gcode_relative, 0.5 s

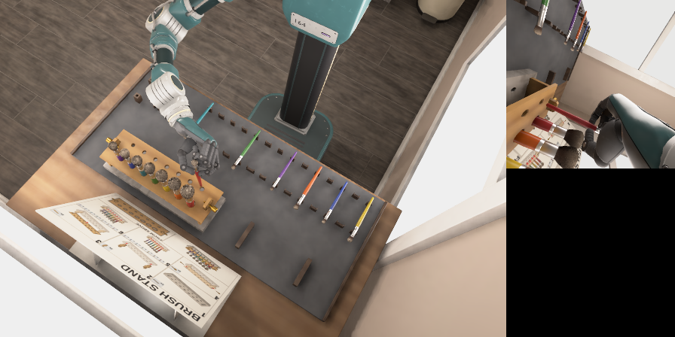R 602 -44 198, 90 35 -25, -35 93 4, 1, tips 18 34 106, 19 55 108, 6 44 68, -10 41 61, -22 40 55. Base. Camera 857 191 1083, -36 -14 -92, -48 88 6

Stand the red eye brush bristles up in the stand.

G91 G1 X2.5 Y7.9 Z-13.8 A-2.8 B-0.9 C0.0 S0.1
